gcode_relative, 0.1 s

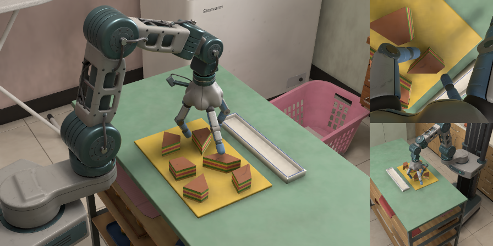R 556 -96 57, 0 0 -100, 92 -38 0, 66, tips 0 -42 157, 124 0 138, 0 43 158, -124 0 138. Base. Camera -356 -944 982, 57 57 -59, 71 -70 1

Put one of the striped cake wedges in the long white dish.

G91 G1 X0.3 Y-0.1 Z-3.3
